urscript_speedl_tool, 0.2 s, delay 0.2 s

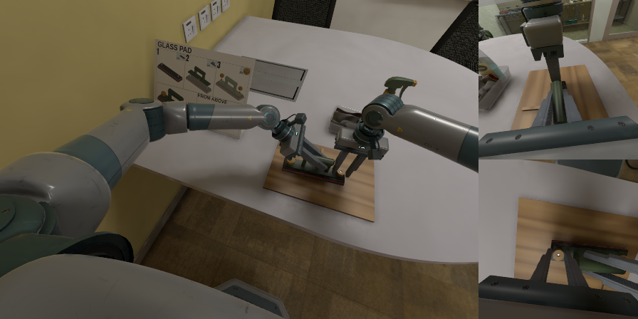R 346 610 411, 0 100 0, -94 -1 33, 33. L 280 592 431, 78 57 -25, -30 0 -95, 24. Base. Head 22 53. Camera 661, 0 80 60, 100 0 0

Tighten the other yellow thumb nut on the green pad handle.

speedl(in_tool([-0.001, 0.004, 0.000, 0.01, 0.01, -0.25]), a=5) # right
rq_move(190) # right
speedl(in_tool([0.000, 0.000, 0.000, 0.00, 0.00, 0.00]), a=5) # left
rq_move(254) # left
set_base([0.000, 0.000, 0.00])
set_head([0.00, 0.00])
